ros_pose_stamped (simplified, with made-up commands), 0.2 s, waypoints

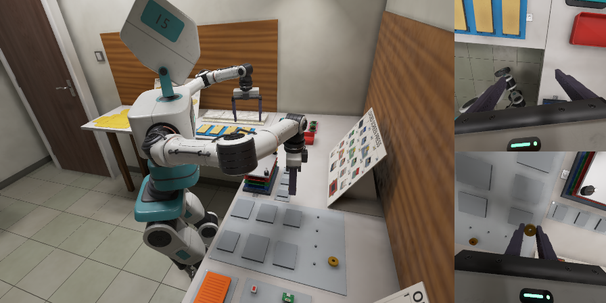R 480 -238 920, 1 -1 -100, 31 95 0, 28. L 410 309 979, 0 0 -100, 97 -22 0, 122. Base. Camera 226 -939 1516, 4 86 -50, 99 -10 -9
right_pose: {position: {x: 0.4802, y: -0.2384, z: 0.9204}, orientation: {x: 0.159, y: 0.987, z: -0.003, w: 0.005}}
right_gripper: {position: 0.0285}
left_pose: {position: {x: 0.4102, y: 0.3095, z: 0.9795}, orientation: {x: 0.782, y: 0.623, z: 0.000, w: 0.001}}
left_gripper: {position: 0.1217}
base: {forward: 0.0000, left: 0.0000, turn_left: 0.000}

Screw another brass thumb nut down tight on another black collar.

right_pose: {position: {x: 0.4600, y: -0.1960, z: 0.9373}, orientation: {x: 0.003, y: 1.000, z: 0.001, w: 0.000}}
right_gripper: {position: 0.0152}
left_pose: {position: {x: 0.4103, y: 0.3095, z: 0.9796}, orientation: {x: 0.782, y: 0.623, z: 0.000, w: 0.001}}
